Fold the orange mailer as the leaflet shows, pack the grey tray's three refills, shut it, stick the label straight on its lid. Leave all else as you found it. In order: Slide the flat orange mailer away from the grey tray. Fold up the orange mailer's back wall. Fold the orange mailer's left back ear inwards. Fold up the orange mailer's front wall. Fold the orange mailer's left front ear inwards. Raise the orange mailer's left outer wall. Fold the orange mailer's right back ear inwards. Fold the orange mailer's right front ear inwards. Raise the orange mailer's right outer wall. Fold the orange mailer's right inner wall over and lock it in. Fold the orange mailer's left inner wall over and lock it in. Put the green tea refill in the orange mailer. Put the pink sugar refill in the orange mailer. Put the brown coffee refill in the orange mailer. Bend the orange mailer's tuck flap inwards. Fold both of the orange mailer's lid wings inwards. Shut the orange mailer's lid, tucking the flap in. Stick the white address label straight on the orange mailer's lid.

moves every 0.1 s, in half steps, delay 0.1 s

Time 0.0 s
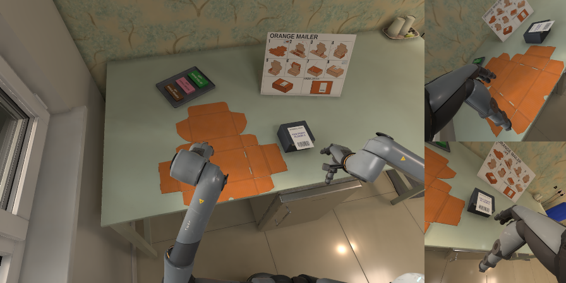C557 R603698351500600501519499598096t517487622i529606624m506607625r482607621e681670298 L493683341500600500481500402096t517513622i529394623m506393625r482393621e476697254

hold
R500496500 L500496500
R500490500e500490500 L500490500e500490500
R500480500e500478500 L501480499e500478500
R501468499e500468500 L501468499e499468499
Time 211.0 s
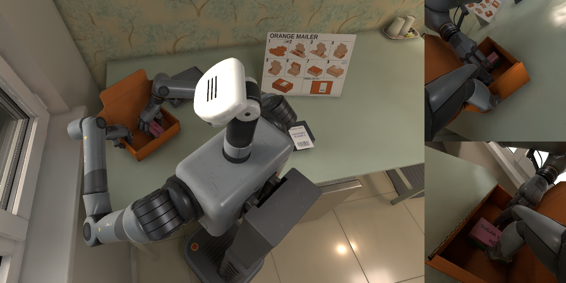C557 R433729415500600500432499427049t517512623i526578625m506578624r485577621e535690429 L407730391500600500426500433003t517463623i524442624m506443624r487443619e415700296

R500502500t500498500i500502500m500503500r500503500
Rt500498500i500503500m500503500r500503500
Rt500494500i501506500m500506500r499507500
hold
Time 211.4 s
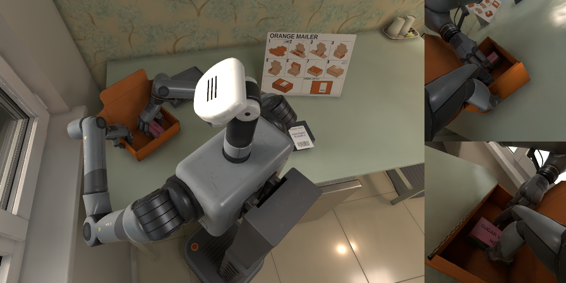C557 R433729415500600500432500427054t517510623i527581625m506581624r484581621e535690429 L407729391500600500426500433003t517463623i524442624m506443624r487443619e415700296

hold
Rt501500500
Rt500501500
hold
R501494499
R503466497
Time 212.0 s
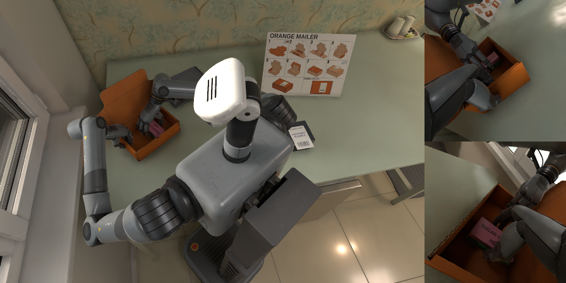C557 R433729415500600499432500427062t517507623i527585624m506586624r484586621e535690429 L407729391500600500426500433003t517463623i524442624m506443624r487443619e415700296

R504434499t500504500i500497500m500497500r500497500
R513412504i500498500m500499500r500495500
R526408514t500508500i500496500m500498500
R547434538500502500500t500501500i500499500m500500501
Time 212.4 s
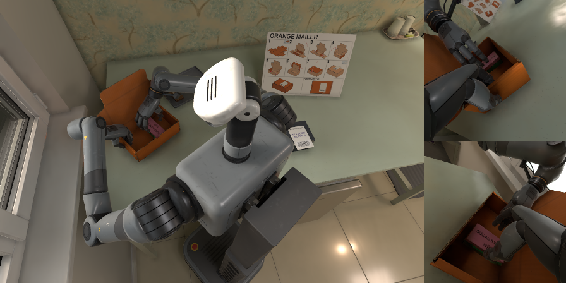C557 R435715415500600500432500427057t517510623i527583624m506584624r484583621e537684432 L407729391500600500426500433003t517463623i524442624m506443624r487443619e415700296

R566466561500506500500t500504500i500497500m500498500
R574488573499508499500t500499500i500499500
R577496575499506499500t500503500i500498500m500499500
R576500577500506500500t500499500i500500501m500499500
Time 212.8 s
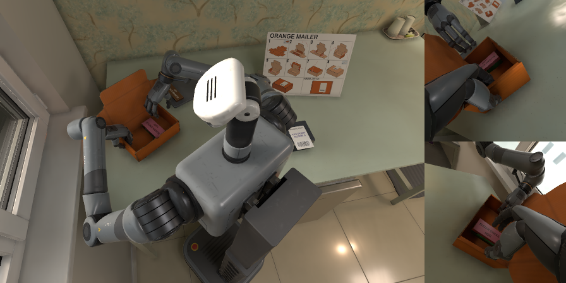C557 R448708428500600500429500430052t517513623i527581625m506582624r484581621e550682435 L407729391500600500426500433003t517463623i524442624m506443624r487443619e415700296

R573500577501508499500i500501500
R567500580501508499500i500501500
R558502584499508499500
R525508592499508499500
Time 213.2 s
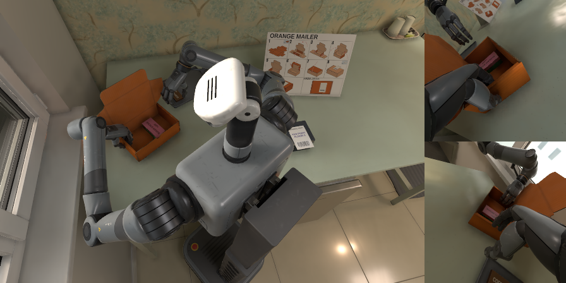C557 R463708445499600500425500434053t517513623i527581625m506582625r484581621e561679434 L407729391500600500426500433003t517463623i524442624m506443624r487443619e415700296

R487512596501508499500
R460518595501508499500
R449526587501506499500
R443540576501506499500
